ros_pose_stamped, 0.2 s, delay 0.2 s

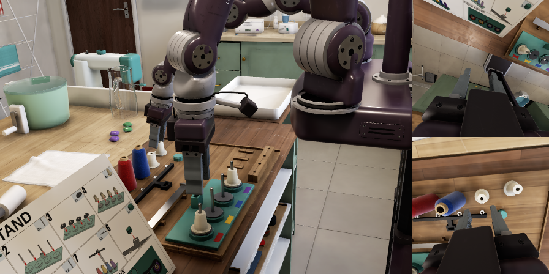R 613 -113 104, 20 3 -98, 11 -99 0, 46. L 246 411 282, 1 0 -100, 18 -98 0, 46. Base. Camera -40 1059 650, 35 -86 -38, -93 -36 -4
right_pose: {position: {x: 0.6127, y: -0.1127, z: 0.1043}, orientation: {x: -0.993, y: -0.055, z: -0.101, w: 0.007}}
right_gripper: {position: 0.0456}
left_pose: {position: {x: 0.2457, y: 0.4112, z: 0.2816}, orientation: {x: 0.996, y: 0.092, z: 0.004, w: 0.000}}
left_gripper: {position: 0.0459}
base: {forward: 0.0000, left: 0.0000, turn_left: 0.000}

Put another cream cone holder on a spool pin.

right_pose: {position: {x: 0.6354, y: -0.1201, z: 0.0840}, orientation: {x: -0.991, y: -0.060, z: -0.116, w: 0.005}}
left_pose: {position: {x: 0.2457, y: 0.4110, z: 0.2816}, orientation: {x: 0.996, y: 0.092, z: 0.004, w: 0.000}}
base: {forward: -0.0001, left: 0.0000, turn_left: 0.000}
